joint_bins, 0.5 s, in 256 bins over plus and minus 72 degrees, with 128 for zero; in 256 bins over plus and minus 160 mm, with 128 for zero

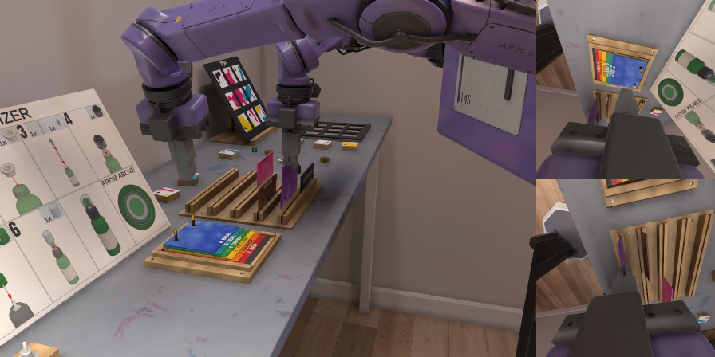R joints 99 66 77 129 -61 -101 30, 399 -219 977, 4 -1 -100, 91 -42 4, 1. L joints 109 -2 52 47 -6 -88 125, 594 -35 1028, -13 -27 -96, 91 -42 0, 0. Torso joints 789. Base. Camera 553 752 1273, -11 -94 -32, -99 11 -1

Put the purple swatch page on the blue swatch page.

132 105 125 132 102 118 161 1 128 128 128 128 128 128 128 0 130 128 128 128
